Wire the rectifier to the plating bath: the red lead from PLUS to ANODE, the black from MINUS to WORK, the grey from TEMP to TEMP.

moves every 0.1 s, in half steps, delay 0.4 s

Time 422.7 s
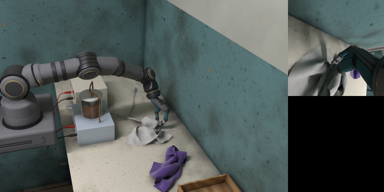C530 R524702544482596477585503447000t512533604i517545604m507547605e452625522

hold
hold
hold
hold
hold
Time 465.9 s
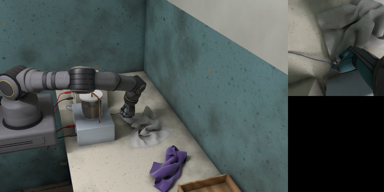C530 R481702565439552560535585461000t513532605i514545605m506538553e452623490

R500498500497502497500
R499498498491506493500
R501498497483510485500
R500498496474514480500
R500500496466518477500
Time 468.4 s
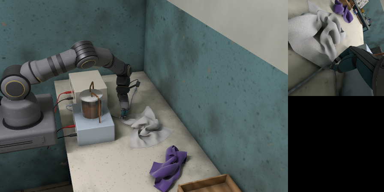C530 R483707561488599511514513402000t513532605i514545605m506538553e448615525

Rt500496500i499503500m500500502
Rt500499500
R500498500
R500488500m500500501
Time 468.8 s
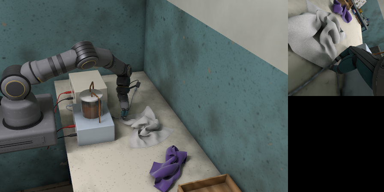C530 R483707561488599509512511401000t513530604i514548605m506537558e448616526

R499478498
R501468497
R501462497
R500464500
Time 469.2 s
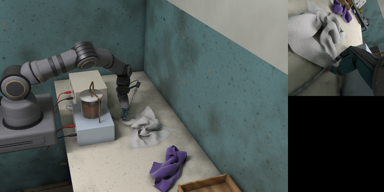C530 R483707561488599509512511401007t513525604i513553605m506537561e448616526

R500468500
hold
hold
hold
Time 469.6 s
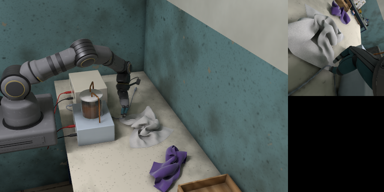C530 R483703561488599509513511401007t513526604i513553605m506537562e448613525

hold
hold
Rt512504500i500507501m499499505
Rt532519493i500533499m498507526
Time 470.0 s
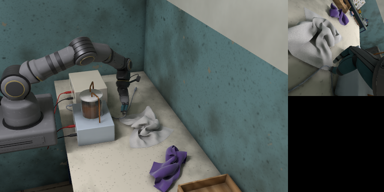C530 R483699561488599509512511401007t513526604i513553605m506537562e447611524

Rt541534481i502553488m496543543
Rt531545468i507553480m496581526
Rt505547463i508536479m500581500
Rt496531473i508518486
Rt491516487i504504496
Rt496502499i499491508m501501498
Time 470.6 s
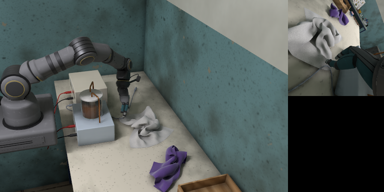C530 R483699561488599509512511401011t542540600i512583605m504544590e447611524

Rt496490507i493466521m499465515
Rt490477511i492441521m500426503
Rt481466508i496435511m502421472
Rt473462499i499456502m502448461
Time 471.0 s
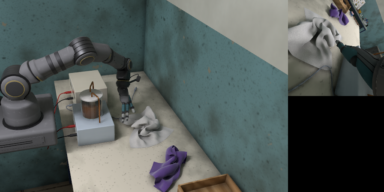C530 R483699561488599509512511401024t552585563i522618584m503624591e447611524

Rt479473495
Rt486483495i500492498
Ri500496499m500499495
Rt498499498m500500496
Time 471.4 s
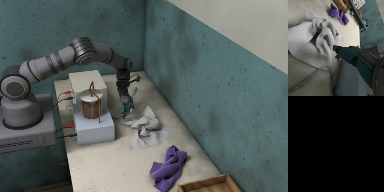C530 R483699561488599509512511401000t540566574i513565608m503554595e447611524

Rt500500506i499505501
Rt499492524i498522503
Rt495470535i497538501
Rt494455528i499540499
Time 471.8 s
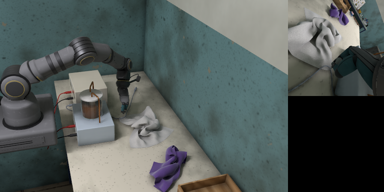C530 R483699561488599509512511401000t520539570i514543606m505536566e447611524

Rt495460513i500531496
Rt498476500
Rt499490498
hold
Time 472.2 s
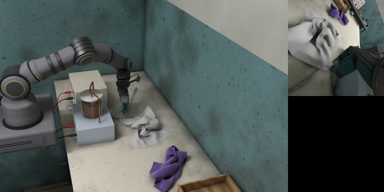C530 R483699561488599509512511401004t518531591i512558608m505537563e447611524

R499498498t500502500i501499500
R497498499497504499500t500511501i500493501
R495500498497508499500t500514501i500489501
R491500499496512500500t500513501i500486501
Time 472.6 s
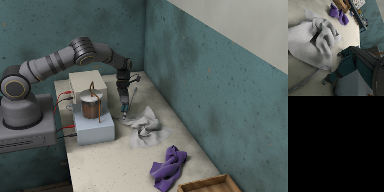C530 R483699561488599509512511401058t513492604i512588604m505537563e447611524

R488502498496516500500t500511500i500487500
R487502499496518500500t500511500i500488500
R485502500496518500500t500512500i500488500
R485502500496518500500t500510500i500488500
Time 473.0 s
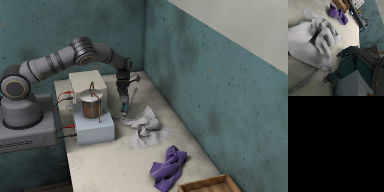C530 R483699561488599509512510401051t513497604i513584605m505537563e447611525

R485502500496518500500t500508500i500488500
R485504500496518502500t500509500i500489500
R486504497496518502500i500495500
R486502497496518502500i500496500
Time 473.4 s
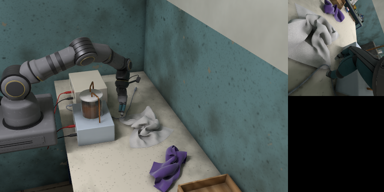C530 R481700561490599507502507400026t513513605i513566605m505537563e447612526

R486502497496518500500t500501499
R487502499497516499500t500505498i501493498m500500499
R489502500497514499500t500502500i500499500m501500500
R493500499498510501500
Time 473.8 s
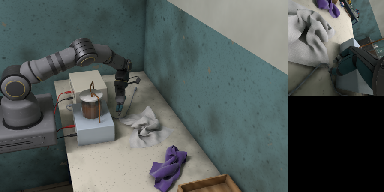C530 R478700561490599506492505400010t513523605i513553606m505536563e447613527

hold
R497504499
R499510498
R500518500498500501500
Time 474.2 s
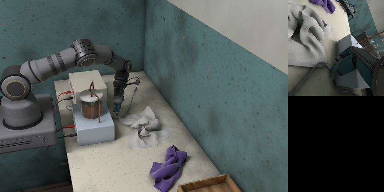C530 R476701561491599505483503402003t513527604i513549605m505536562e447614527

R502522499
R502522499496500500500
R501524497
R499522498
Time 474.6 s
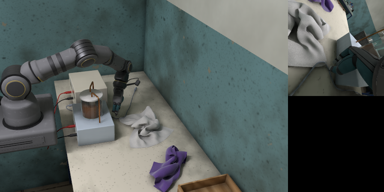C530 R475701561490599504480502402005t513526605i513551606m506536562e447615527

R500520500498500501500
R500516500
hold
hold
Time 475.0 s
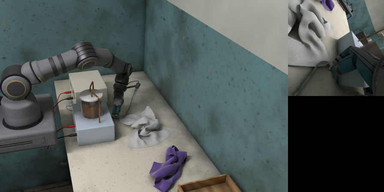C530 R476705561490599503480501402005t513527605i513551606m506536562e448618529

R501500497
Rt500501500
hold
Rt500505500i501496500
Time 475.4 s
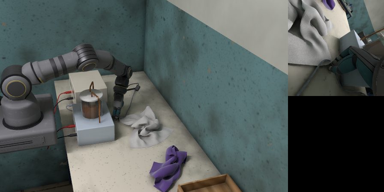C530 R476708561490599502480500402005t513527605i513551606m506536562e448620530

R501502497t500506500i501494500
Rt500506500
R501504497t500506499i501493499
Rt500506500i501493499
Rt500506500
Ri501493498
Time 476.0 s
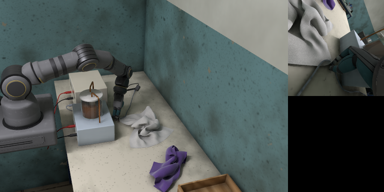C530 R476708561490599502480500402000t513530605i513549606m506536562e448620530

R501502502t500508497i501491497
R502500506t501513495i502484494m500500498
R501500508t502519493i504480492m500500497
R502498510
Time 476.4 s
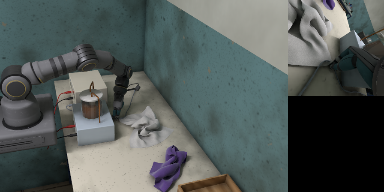C530 R476708561490599502480500402000t513533605i514546606m506536562e448620530

R503496512m500500497
R503494512
R503492512m500500497
R502492510
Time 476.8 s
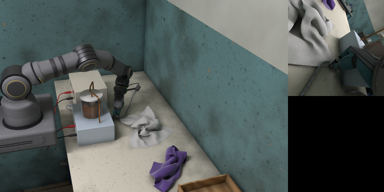C530 R476708561490599502480500402000t512534606i513546606m506537561e448620530

R501492508m500500497
R501494508
Rm500500498
Rm500500498
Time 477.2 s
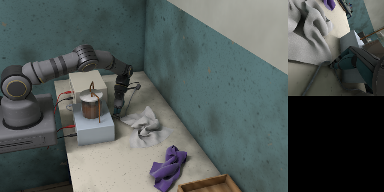C530 R476707564490599502480500402000t512535606i513546606m506537558e448621532

Rm500501498
hold
hold
R502498499504496498500
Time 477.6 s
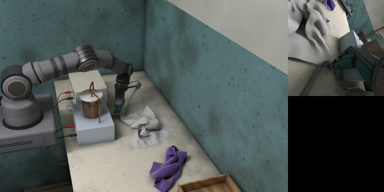C530 R476706565490599502480500402000t512535606i513546606m506537555e447622533

R503498501506490498500
R504496505512480497500
R505494507516470497500
R508494508519464498500
R508494509522460500500
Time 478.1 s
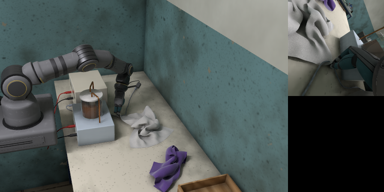C530 R477706565490599502481500402000t512535606i513546606m506538553e447622533

R508494509522460501500
R509494511524460501500
R509494511525460502500
R507496512526460504500i504480492
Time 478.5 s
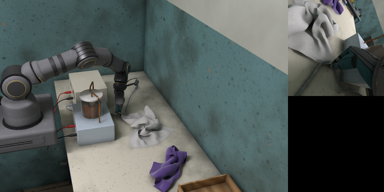C530 R477706567491599508494507400000t512535606i513546606m506538553e447618530

R506496515529462507500
R506498515530466509500
R505498517533468510500
R505498517531470513500
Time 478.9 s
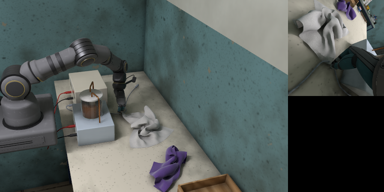C530 R479705569487597519519522404000t512535606i513546606m506538553e447613526

R504498516529474512500
R504500514524478511500
R504500509518484507500
R503500507511490506500
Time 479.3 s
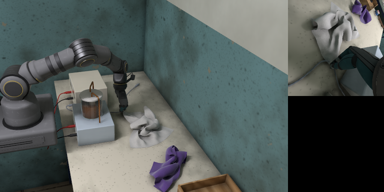C530 R479705572477592531535538414000t513534606i513546606m506538553e448611519

R502500504506494504500
hold
hold
hold
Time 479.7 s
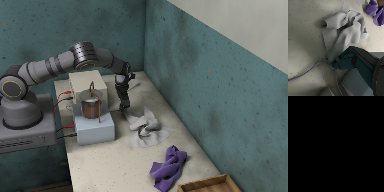C530 R479704575468586540542551425000t513534606i513546606m506538553e450612514

R500494500497502497500
R497490499491504493500
R496484500480506489500
R494478501471508484500
R492472501464508483500
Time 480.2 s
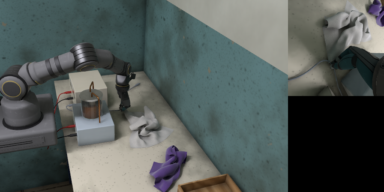C530 R479705575466585540543552426000t513534606i513546606m506538553e450612513

R492468501461510480500
R490466498459512480500
R491464495459514480500
R491462489460516482500
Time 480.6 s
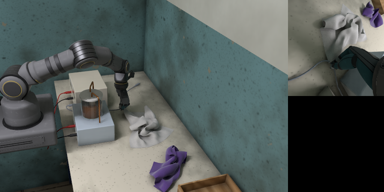C530 R479703575471589534543544421000t513534606i513546606m506538553e449610517

R491460484461518484500
R491460478464520487500
R491462473467522488500
R491464473470522491500
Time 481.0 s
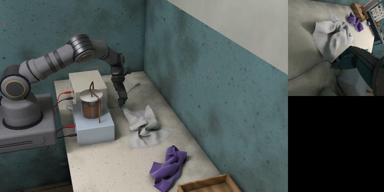C530 R478698574482597515541521411000t513534606i513546606m506538553e445609526

R493468473475520493500
R496476480481516495500
R496484484486510497500
R498490490
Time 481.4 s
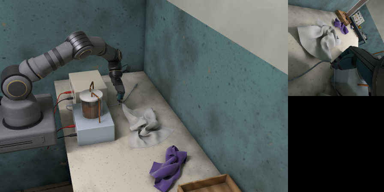C530 R477693571490600498534502406000t513534606i513546606m506538553e443609533

hold
hold
hold
hold
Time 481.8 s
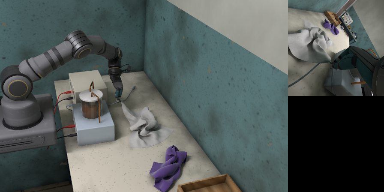C530 R476688567493599486524488404000t512534606i513546606m506538553e441609535

R503510503503496501500
R505522507507490501500
R508538514512484503500
R508550518518478506500
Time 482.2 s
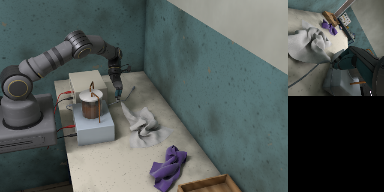C530 R476687567494598483522485404000t512534606i513546606m506538553e441609535

R509556520518474506500
R509556520518474506500
R506548519515476505500
R505540517512480503500
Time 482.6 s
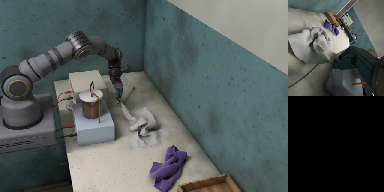C530 R476690568493599486526488404000t513534606i513546606m506538553e442610535

R505534517509482505500
R503530516508484503500
R503528518506484504500
R503528516505486502500
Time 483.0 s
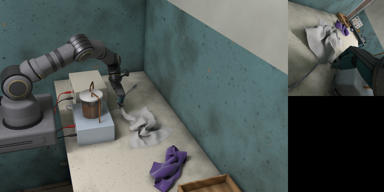C530 R477699571492599494539498408000t513534606i513546606m506538553e443613535

R503524516505486502500
R501520513
R501514508503492501500
hold
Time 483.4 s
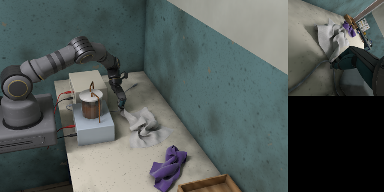C530 R478704574490599497547502412000t513534606i513546606m506538553e444615535

hold
hold
hold
hold
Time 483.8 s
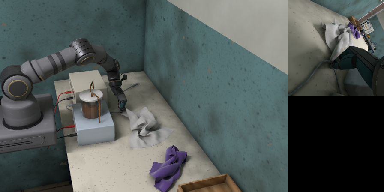C530 R478708577489599499553505416000t513534606i513546606m506538553e444617536

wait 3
Rt501517494i503481493
Rt501510496i502489496m500499503
Rt500500498i500499498m499500506
Rt500495498i499504499m499499508
Rt500495499i499504499
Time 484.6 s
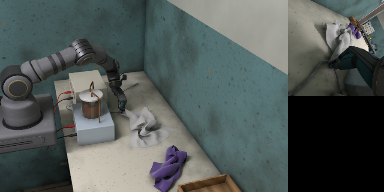C530 R478708577489599499554505416000t513534606i513546606m506538553e444617536

R499500498t500495499m500500502
Rt500497500i500504500m500500502
Rt500499500
R501498497i499503500
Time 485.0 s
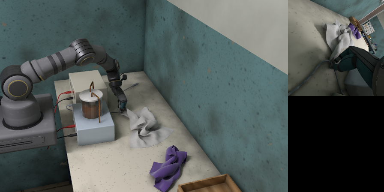C530 R478708577489599499554505416000t513533605i513547605m505537558e444617536

R501490497503502501500i499502501
R501482497503504501500
R501474497504506500500t500501500i500499500
R499474498503508503500i500498500
